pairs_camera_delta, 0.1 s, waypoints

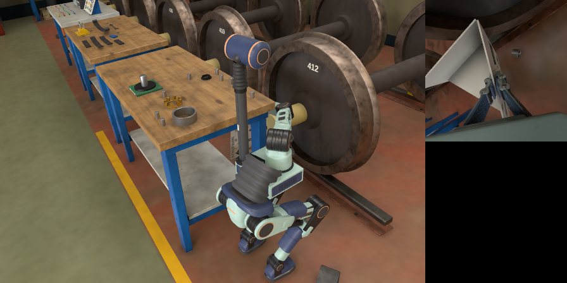R 304 -113 2519, 28 41 87, 34 80 -49, 2. Base. Camera 1730, -9 -83 -55

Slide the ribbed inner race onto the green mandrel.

position x=+9 y=-6 z=-4 rotation rx=+0.5 ry=+3.2 rz=+0.8 grip=-2 | base forward=+0 left=+0 turn_left=+0.0
